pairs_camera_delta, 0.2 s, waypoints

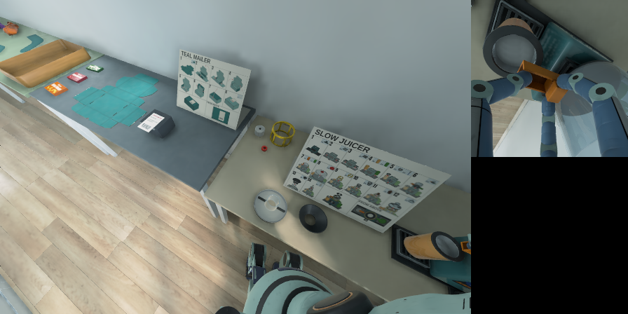R 707 263 431, 23 62 75, 85 25 -46, 33, tips 0 -32 146, 18 9 148, -19 9 148. Base. Camera 1462, 0 -53 -85

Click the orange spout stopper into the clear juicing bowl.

position x=+0 y=-2 z=-3 grip=-15 thumb thumb_x=+0 thumb_y=+0 thumb_z=+0 index index_x=-12 index_y=-2 index_z=-5 middle middle_x=+12 middle_y=-3 middle_z=-5 | base forward=+0 left=+0 turn_left=+0.0
